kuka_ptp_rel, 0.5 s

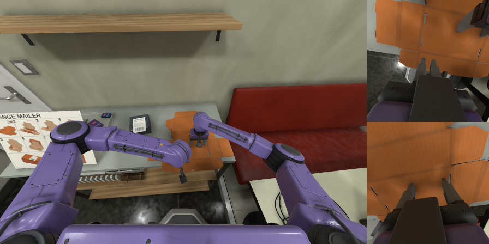R joints 62 27 103 88 -80 -108 89, 510 -85 15, 0 0 -100, 6 -100 0, 70. L joints 84 26 77 123 -88 -103 136, 383 27 70, 31 4 -95, 6 -100 -2, 14. Torso joints 808. Base. Camera 124 0 661, 65 0 -76, 0 -100 0

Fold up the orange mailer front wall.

R: PTP_REL {A1 0.12, A2 -0.08, A3 -0.03, A4 0.04, A5 0.13, A6 -0.17, A7 0.19}
R: GRIP(70.0)
L: PTP_REL {A1 -0.63, A2 -12.68, A3 -10.57, A4 1.32, A5 -1.86, A6 -10.47, A7 20.77}
SET_torso({t1 -0.8})
